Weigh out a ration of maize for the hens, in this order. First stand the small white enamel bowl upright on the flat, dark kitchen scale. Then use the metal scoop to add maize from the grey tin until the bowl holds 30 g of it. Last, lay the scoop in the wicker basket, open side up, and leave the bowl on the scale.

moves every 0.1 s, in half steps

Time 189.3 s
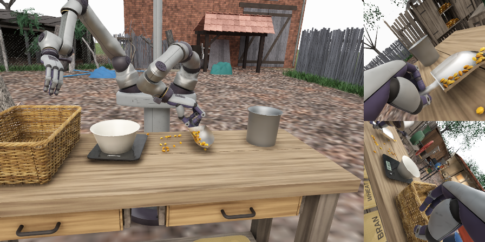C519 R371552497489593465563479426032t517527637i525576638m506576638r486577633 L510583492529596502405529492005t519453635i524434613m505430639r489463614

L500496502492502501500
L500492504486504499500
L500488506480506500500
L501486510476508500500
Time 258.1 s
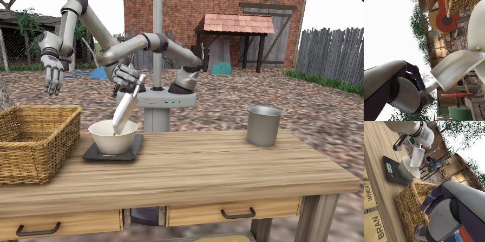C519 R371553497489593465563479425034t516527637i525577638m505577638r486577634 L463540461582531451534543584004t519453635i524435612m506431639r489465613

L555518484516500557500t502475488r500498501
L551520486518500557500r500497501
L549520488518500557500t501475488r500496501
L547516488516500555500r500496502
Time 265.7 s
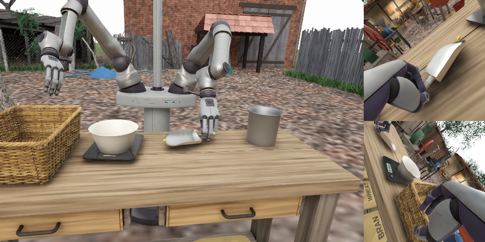C519 R371553497489593465563479425034t516527637i525577638m506577638r486577634 L522589483498600499488500599000t520445632i524438611m505426641r489461614

hold
hold
hold
hold
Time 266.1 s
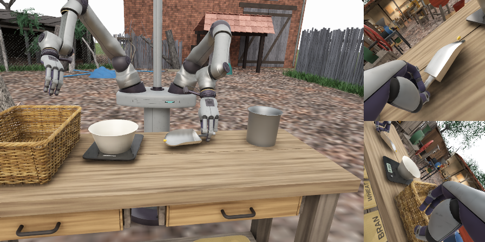C519 R371553497489593465563479425034t516527637i525577638m506577638r486577634 L522589483498600499488500599000t520445632i524438611m505426641r489461614

hold
hold
hold
hold
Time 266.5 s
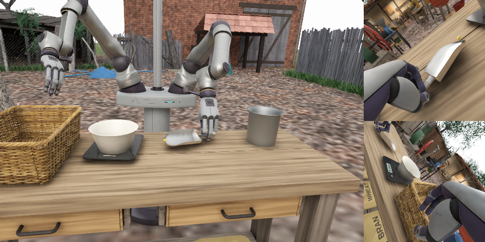C519 R371553497489593465563479425034t516526637i525577638m505577638r486577634 L522589483498600499488500599000t520445632i524438611m505426641r489461614

hold
hold
hold
hold
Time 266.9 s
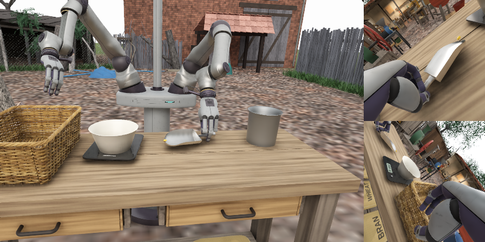C519 R371553497489593465563479425034t516526637i525577638m506577638r486577634 L522589483498600499488500599000t520445632i524438611m506426641r489461614

hold
hold
hold
hold
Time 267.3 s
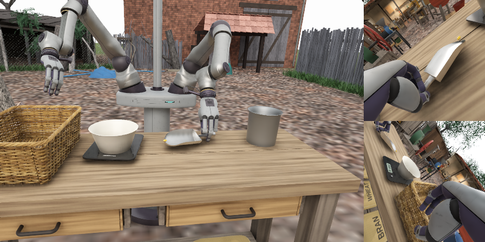C519 R371553497489593465563479425034t516526637i525577638m506577638r486577634 L522589483498600499488500599000t520445632i524438611m505426641r489461614

hold
hold
hold
hold
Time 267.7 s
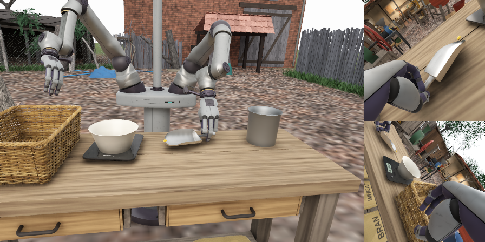C519 R371553497489593465563479425034t516526637i525577638m506577638r486577634 L522589483498600499488500599000t520445632i524438611m506426641r489461614

hold
hold
hold
hold
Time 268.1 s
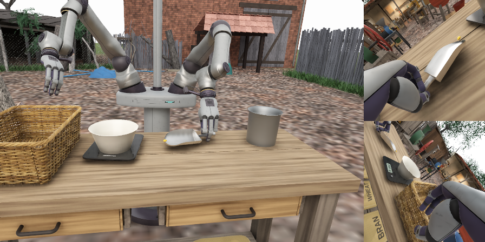C519 R371553497489593465563479425034t516526637i525577638m505577638r486577634 L522589483498600499488500599000t520445632i524438611m506426641r489461614

hold
hold
hold
hold
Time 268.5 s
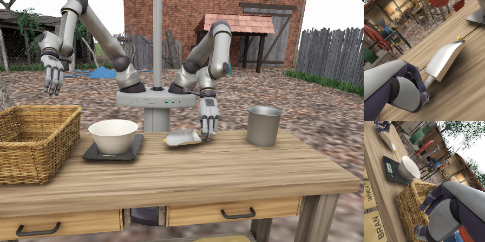C519 R371553497489593465563479425034t516526637i525577638m506577638r486577634 L522589483498600499488500599000t520445632i524438611m505426641r489461614

hold
L500498500498502498500
L500498500498506494500
L500500500495508490500
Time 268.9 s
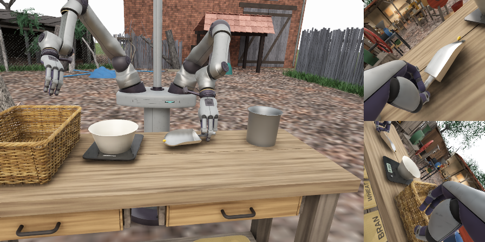C519 R371553497489593465563479425034t516526637i525577638m505577638r486577634 L522589483501600498491502600000t520445632i524438611m506426641r489461614

L500500500493510488500
L500500502493512486500
L502502502493512486500
L500502500493512486500
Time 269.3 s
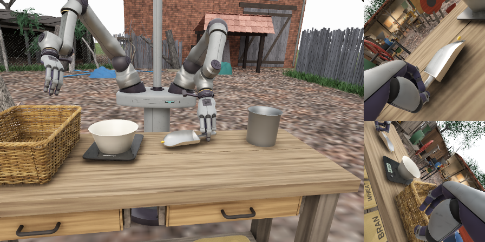C519 R371553497489593465563479425034t516526637i525577638m505577638r486577634 L522589483510599492501508600000t520445632i524438611m505426641r489461614

L500504500493510486500
L498506500495508488500
L498504500495506492500
L500502500498504496500
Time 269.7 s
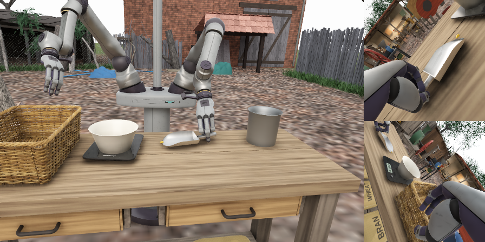C519 R371553497489593465563479425034t516526637i525577638m505577638r486577634 L522590483517598487507511599000t520445632i524438611m506426641r489461615

L500502500t500486493r500504497
Lr500507495
Lr501508494
Lt499486492r500502498
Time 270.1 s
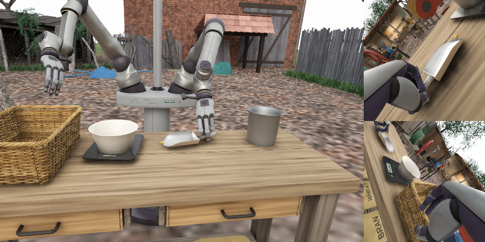C519 R371553497489593465563479425034t516526637i525577638m506577638r486577634 L522590483517598487508511599000t521445632i524438611m506427641r489468610

Lt498486492r500498502
Lr500496503
hold
hold
